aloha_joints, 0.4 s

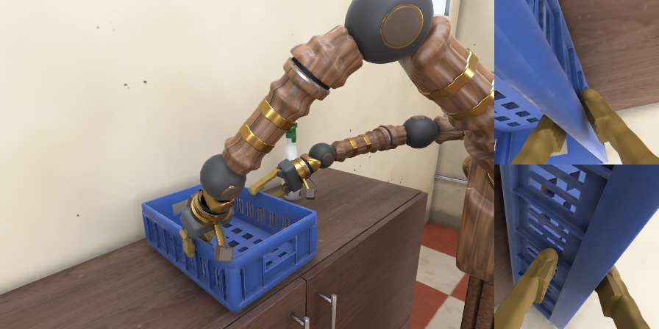R joints 83 -20 84 45 84 18 -101, 553 327 102, 38 82 -43, -4 48 88, 37. L joints 154 40 -32 95 32 -21 -78, 465 578 101, 54 0 -84, -1 100 -1, 10. Torso joints 312. Camera -21 838 438, 73 -61 -30, -65 -76 -5
[2.681, 0.691, -0.552, 1.663, 0.565, -0.359, -1.362, 0.10, 1.442, -0.348, 1.468, 0.794, 1.473, 0.315, -1.770, 0.37, 0.312]

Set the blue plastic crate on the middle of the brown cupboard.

[2.717, 0.632, -0.584, 1.670, 0.561, -0.405, -1.330, 0.00, 1.493, -0.318, 1.470, 0.854, 1.447, 0.327, -1.682, 0.27, 0.312]
